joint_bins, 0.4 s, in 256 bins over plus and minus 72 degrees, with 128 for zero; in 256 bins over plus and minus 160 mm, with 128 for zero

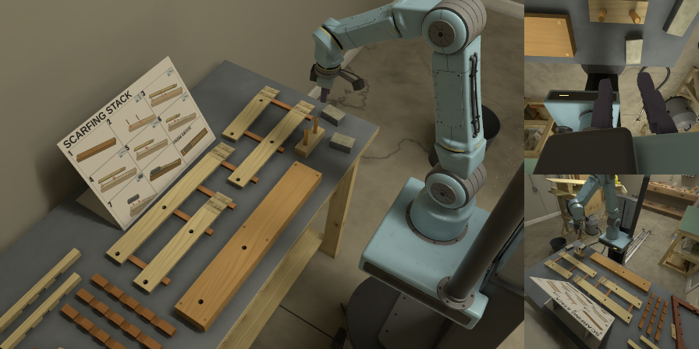R joints 9 13 1 114 -17 61 -39, 467 -60 227, 0 0 -100, 26 -97 0, 28. Torso joints 530. Base. Camera 27 914 1167, 35 -53 -77, -83 -55 0

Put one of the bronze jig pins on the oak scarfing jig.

125 145 131 130 132 106 131 98 128 128 128 128
